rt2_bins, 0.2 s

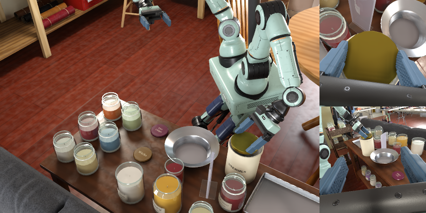R 319 -67 350, -21 97 -7, 97 22 7, 94. L 121 538 186, 67 4 -74, 6 -100 0, 84. Camera 546 1302 1090, -12 -74 -66, -98 18 -3

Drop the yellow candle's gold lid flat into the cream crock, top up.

0 128 128 128 128 128 128 0 128 128 127 128 128 128 54
